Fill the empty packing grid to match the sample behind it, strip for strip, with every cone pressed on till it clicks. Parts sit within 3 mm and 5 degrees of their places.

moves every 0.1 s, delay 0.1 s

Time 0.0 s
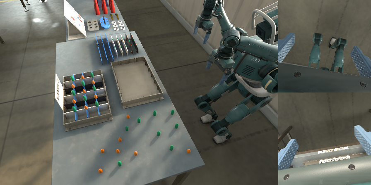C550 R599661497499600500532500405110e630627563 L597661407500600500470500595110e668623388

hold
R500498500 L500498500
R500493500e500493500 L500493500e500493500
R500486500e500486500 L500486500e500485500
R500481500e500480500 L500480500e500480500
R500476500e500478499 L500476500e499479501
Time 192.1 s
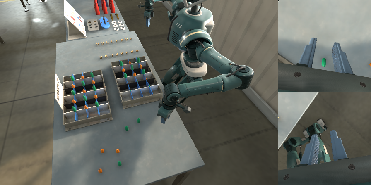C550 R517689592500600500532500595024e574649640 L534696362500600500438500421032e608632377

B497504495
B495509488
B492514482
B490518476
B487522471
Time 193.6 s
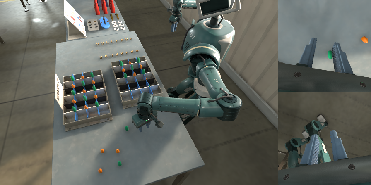C550 R571689569500600500564500577024e638649597 L505696349500600500414500449032e580632338

B481536454
B482533456
B483530460
B484527464
B486524469
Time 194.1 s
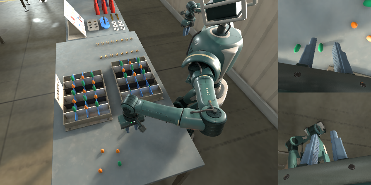C550 R592689553500600500576500565024e663649568 L490696347500600500407500464032e562632323

B489520474
B492515480
B494510486
B496505493
hold
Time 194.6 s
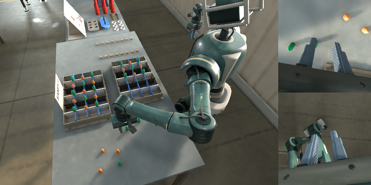C550 R601689545500600500581500559024e675649552 L483696347500600500404500471032e552632317

hold
hold
hold
hold
L497508497
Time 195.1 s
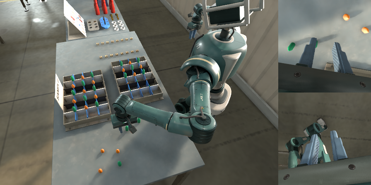C550 R601689545500600500581500559024e675649551 L483696347500600500404500471032e552632317

L494517493
L489527487
L486533482500501500500
L483533479
L481528477
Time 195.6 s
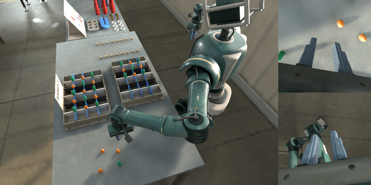C550 R601689544500600500581500559024e675649551 L478709341500600500404500472032e548633317

L484520480
L488512486
L494506492
hold
hold
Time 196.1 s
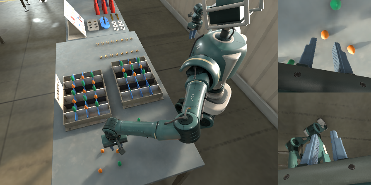C550 R601689545500600500581500559024e675649551 L472717333500600500404500472032e542636319

L500499500
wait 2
L500512500
L500525500
L499530500
L499526500
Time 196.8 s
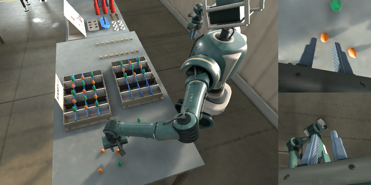C550 R601689545500600500581500559024e675649551 L472721333500600500404500472032e540637319

L500516500
hold
hold
L500499500500500500468
hold
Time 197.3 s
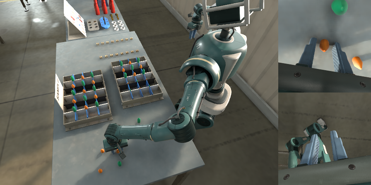C550 R601689545500600500581500559024e675649551 L472729333500600500404500472032e537638320

hold
hold
hold
hold
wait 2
L500487500
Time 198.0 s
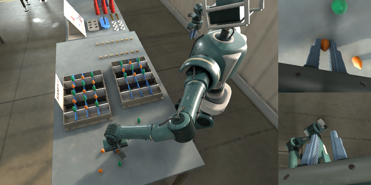C550 R601689544500600500581500559024e675649551 L472729333500600500404500472017e537638320

L500473501e510497496
L503460506e513495495
L505457514e514496495
L510469529e509497497
L515485544
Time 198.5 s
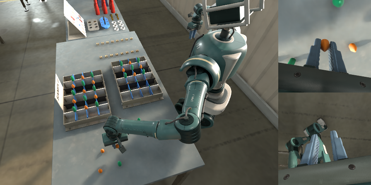C550 R601689544500600500581500559024e675649551 L473714336500600500404500472017e543636318

L517495552
L518499553
L518500553
L517500553
L517500552
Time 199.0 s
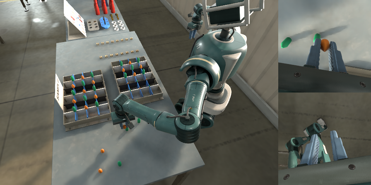C550 R601689544500600500581500559024e675649551 L481709362500600500404500472017e541636319

L517499552
L517499553
L517500553
L518500553
L517500552
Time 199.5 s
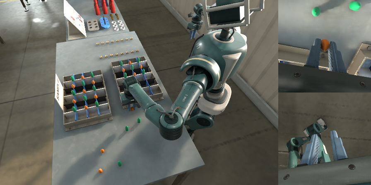C550 R601689544500600500581500559024e675649551 L491709393500600500404500472017e524646328

L517499552
L517499553e463519538
L517499553e464517544
L517499553
L518500552
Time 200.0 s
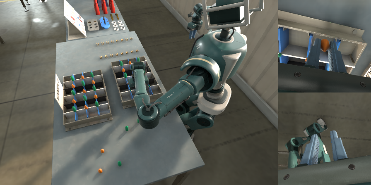C550 R601689545500600500581500559024e675649551 L501709421500600500404500472017e505657349

L517500552
L517499553
L517499551
L514499541
L510500530
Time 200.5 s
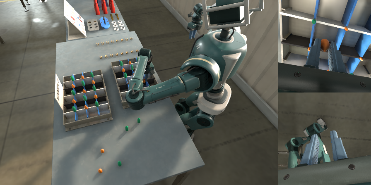C550 R601689545500600500581500559024e675649551 L509708447500600500404500472017e495663373

L505504515
L501507505
L500506500
hold
hold
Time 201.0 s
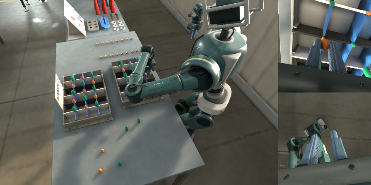C550 R601689544500600500581500559024e675649551 L511710455500600500404500472017e494665382

hold
L502500499
L503501498
L503503498
L501504499
L500505500
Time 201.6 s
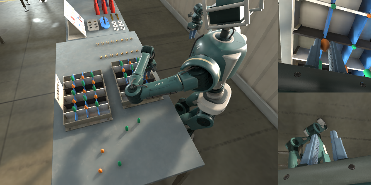C550 R601689544500600500581500559024e675649551 L512711454500600500404500472017e494665381

L500506500
L500504500
L500502500
hold
hold
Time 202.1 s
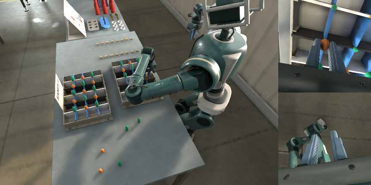C550 R601689545500600500581500559024e675649551 L512713454500600500404500472017e495666381

L500505500
L500510500
L500512500
L500514499
L500508499
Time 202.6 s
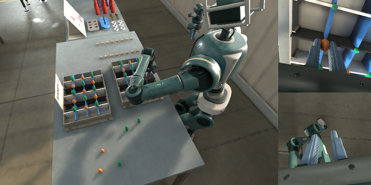C550 R601689544500600500581500559024e675649551 L512715454500600501404500472017e495667381

L500499499
L500497499
hold
hold
hold
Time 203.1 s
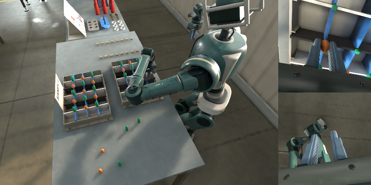C550 R601689545500600500581500559024e675649551 L512715454500600501404500472017e495667381

L500499499500500500510
L500499499500500500508
hold
hold
L500499499499500500508
L503491492
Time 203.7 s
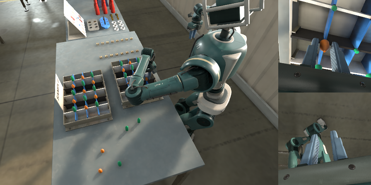C550 R601689545500600500581500559024e675649551 L512714454500600501404501472025e495667381

L505484482
L501483467
L497486455
L493491448
L490496446
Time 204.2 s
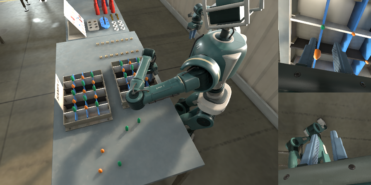C550 R601689544500600500581500559024e675649551 L513707438500600500404500472033e499661361

L488499446
L488499447
L488499447
L488499447
L488500446
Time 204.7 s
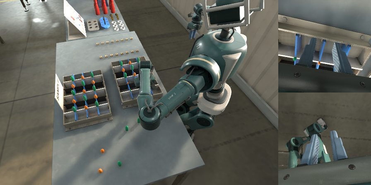C550 R601689544500600500581500559024e675649551 L506706409500600500404500472033e519649332

L488503447
L489512450
L489521455e533483484
L492523466e522491490
L495520478
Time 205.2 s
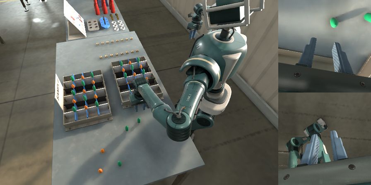C550 R601689544500600500581500559024e675649551 L501712383501600500404501472033e538638320

L497512489
L499504496
hold
hold
L500513500
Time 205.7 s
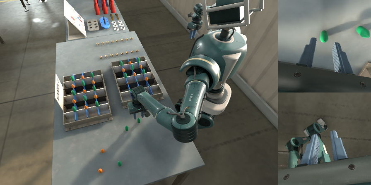C550 R601689545500600500581500559024e675649551 L500716379500600500404500472033e540637320

L500525500
L500530500
L500526500
L501516500
hold
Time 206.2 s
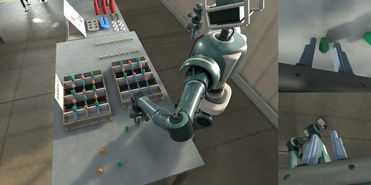C550 R601689544500600500581500559024e675649551 L500728379501600500404501472033e535639322

hold
L499499500500500500468
hold
hold
hold
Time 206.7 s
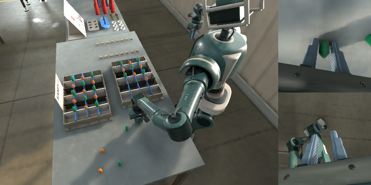C550 R601689544500600500581500559024e675649551 L500729379501600500404500472019e535639322

hold
hold
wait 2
L500487500
L500472501
L501459507
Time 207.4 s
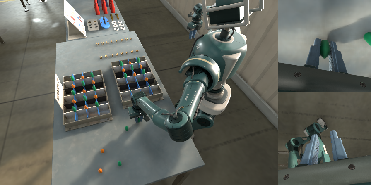C550 R601689544500600500581500559024e675649551 L500723379500600500404500472017e537638321

L501456516
L499469532
L498485548
L497495556
L497498558
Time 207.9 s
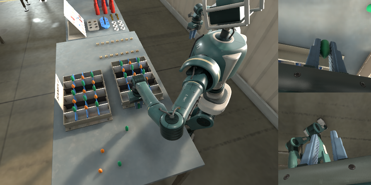C550 R601689544500600500581500559024e675649551 L499709395501600500404500472017e530642324

L497499557e453527543
L497499557
L497499557
L498499557
L498499557
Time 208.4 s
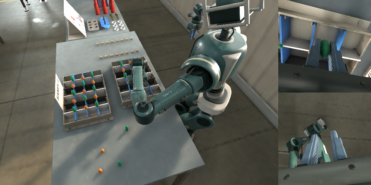C550 R601689544500600500581500559024e675649551 L498709425501600500404501472017e505657348

L498499555
L498499545501500500500
L498499532
L499503517
L500507506
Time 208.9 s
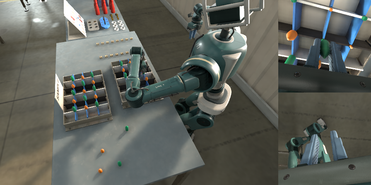C550 R601689545500600500581500559024e675649551 L496708449501600500404501472017e495662373

L500506500
hold
hold
hold
L500502499
L501504499
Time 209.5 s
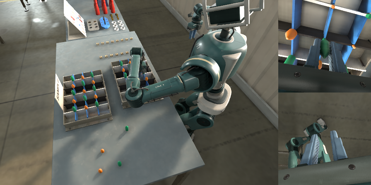C550 R601689545500600500581500559024e675649551 L496710449501600500404501472017e495663374

L501507499
L500508500
hold
hold
hold
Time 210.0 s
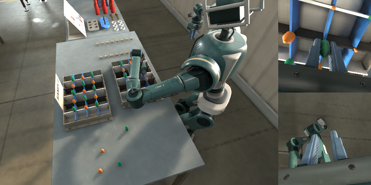C550 R601689545500600500581500559024e675649551 L496713449501600500404501472017e496665374

L500505500
L500511500
L500513500
L500514500
L500508499
L500501499
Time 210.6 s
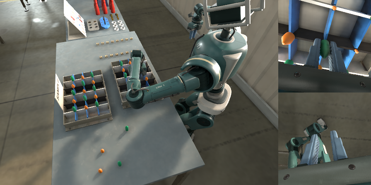C550 R601689544500600500581500559024e675649551 L496715449500600501404500472017e496665374

L500500499
hold
hold
hold
L500500499500500500510
L500500499500500500508
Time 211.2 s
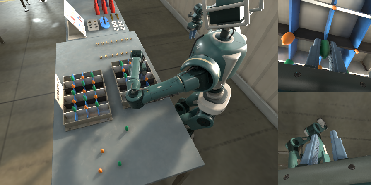C550 R601689545500600500581500559024e675649551 L497715449500600501404501472017e496665374

hold
hold
L501498499499500500507
L503490491
L504482481500500500500
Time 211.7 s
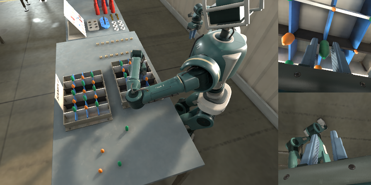C550 R601689545500600500581500559024e675649551 L497713447500600500404500472032e496664372

L498481466
L490485454
L483491449
L480496448
L478497449
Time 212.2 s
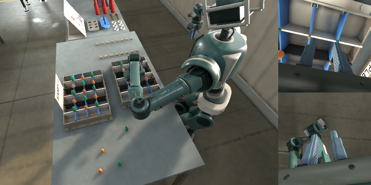C550 R601689544500600500581500559024e675649551 L492706427500600500404500472032e501659355

L477497448
L477497448
L478497448
L477497449
L477497449
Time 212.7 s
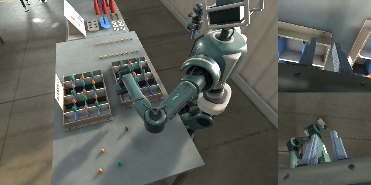C550 R601689544500600500581500559024e675649551 L481705399500600500404501472032e516650335

L477497448
L478497448
L478497448
L477497449
L477497449
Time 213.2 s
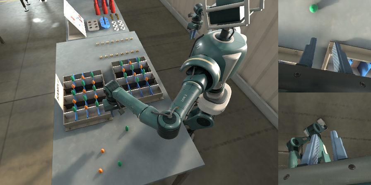C550 R601689544500600500581500559024e675649551 L468703371500600500404500472032e527643326

L478498448
L478500448
L478505450
L480519456
L483531462
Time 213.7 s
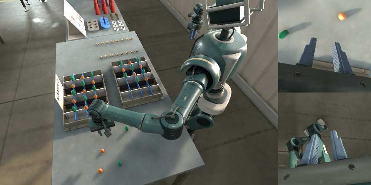C550 R601689544500600500581500559024e675649551 L457704344500600500404501472032e529642324

L487532472
L491526482
L496515493
L499505498
hold
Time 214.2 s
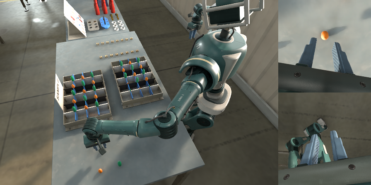C550 R601689544500600500581500559024e675649551 L452716333501600500404501472032e525645327

hold
hold
L500513501
L499526501
L499531501
L499527501
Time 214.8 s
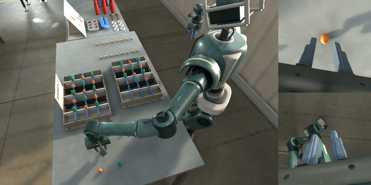C550 R601689544500600500581500559024e675649551 L452725333501600500404500472032e523647328

L500516501
L500505500
hold
L500500500500500500468
hold
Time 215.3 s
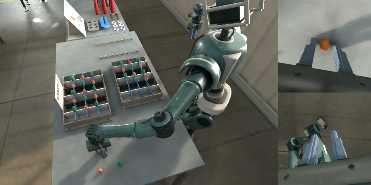C550 R601689545500600500581500559024e675649551 L452729333500600500404500472032e522649329

hold
hold
hold
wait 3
L500488500
L500473501
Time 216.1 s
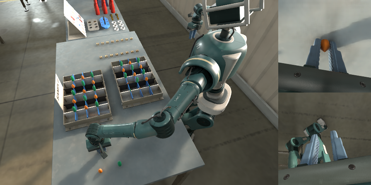C550 R601689545500600500581500559024e675649551 L452729333500600500404500472017e522649329

L502460505
L504456513
L508467528
L512483543
L514494551
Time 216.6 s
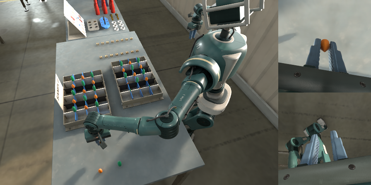C550 R601689544500600500581500559024e675649551 L454710342500600500404500472017e527643326

L514499554
L514500554
L514500553
L514499553
L514499554
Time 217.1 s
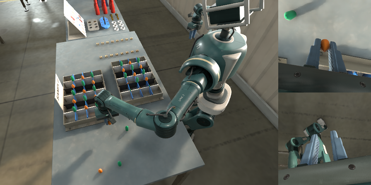C550 R601689544500600500581500559024e675649551 L461709370500600500404500472017e522647329

L514500553
L514500553
L514499553e479513521
L514499553
L514499553
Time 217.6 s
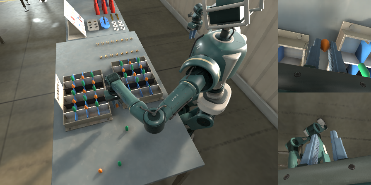C550 R601689544500600500581500559024e675649551 L468709396500600500404500472017e514653337

L514500553
L514499553
L514499553
L514500553
L514500551
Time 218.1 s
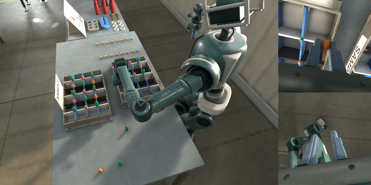C550 R601689544500600500581500559024e675649551 L476709425500600500404500472017e502661355

L511499542
L508500530
L504503515
L501507505
L500506500
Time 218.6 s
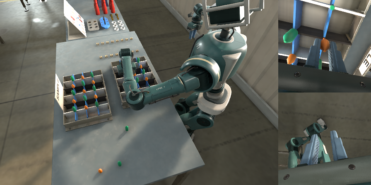C550 R601689545500600500581500559024e675649551 L481709444500600500404500472017e496665371

hold
hold
hold
L500502500
L500505500
L500507501
